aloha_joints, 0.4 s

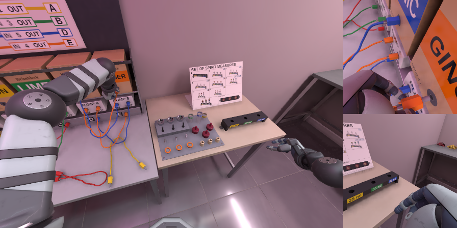R joints 140 112 65 137 76 29 -4, 411 -417 191, 52 37 -77, 57 -82 0, 16, tips 13 19 105, 13 60 105, 6 36 62, -9 34 56. L joints 118 19 49 53 66 -10 78, 705 303 242, 77 -21 -61, 26 -76 59, 5, tips 12 -27 104, 14 -53 106, 6 -37 53, -9 -36 47. Torso joints 812. Base. Head 0 45. Camera 136 -2 648, 71 0 -71, 0 -100 0
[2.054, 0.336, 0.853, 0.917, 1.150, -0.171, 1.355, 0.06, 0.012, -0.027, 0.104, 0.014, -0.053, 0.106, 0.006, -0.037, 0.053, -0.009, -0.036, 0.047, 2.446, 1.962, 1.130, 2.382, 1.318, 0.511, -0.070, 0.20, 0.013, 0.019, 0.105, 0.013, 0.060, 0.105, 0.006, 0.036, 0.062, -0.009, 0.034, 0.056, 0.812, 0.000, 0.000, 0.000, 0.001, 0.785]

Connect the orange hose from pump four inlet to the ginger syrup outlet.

[2.024, 0.288, 0.832, 0.815, 1.149, -0.212, 1.340, 0.00, 0.015, -0.042, 0.099, 0.015, -0.038, 0.100, 0.006, -0.037, 0.053, -0.008, -0.036, 0.047, 2.446, 1.963, 1.130, 2.382, 1.318, 0.511, -0.071, 0.21, 0.012, 0.019, 0.105, 0.013, 0.060, 0.105, 0.006, 0.036, 0.062, -0.009, 0.034, 0.057, 0.812, 0.000, 0.000, 0.000, 0.001, 0.785]
